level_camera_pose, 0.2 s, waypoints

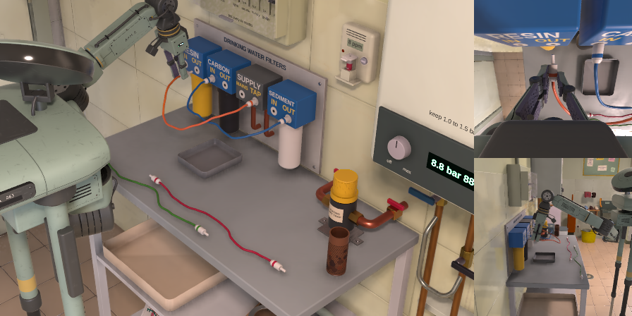R -163 976 1989, 17 96 23, 65 6 -76, 15. Base. Camera 1190, 0 54 84, 100 0 0
R459744747517596523565506424015 B500500500

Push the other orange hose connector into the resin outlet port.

R462744750517596523565506424000
